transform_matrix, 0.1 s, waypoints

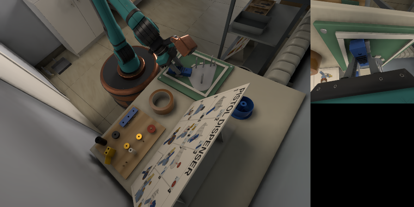R 670 -70 43, 53 18 -83, -32 95 0, 31. Camera 971 -441 605, -43 25 -87, 75 63 -19
matrix: -0.785 -0.319 0.531 0.670 -0.264 0.948 0.179 -0.070 -0.560 0.000 -0.828 0.043; gripper: 0.031

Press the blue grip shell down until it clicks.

matrix: -0.795 -0.319 0.516 0.670 -0.265 0.948 0.177 -0.070 -0.546 0.004 -0.838 0.043; gripper: 0.001
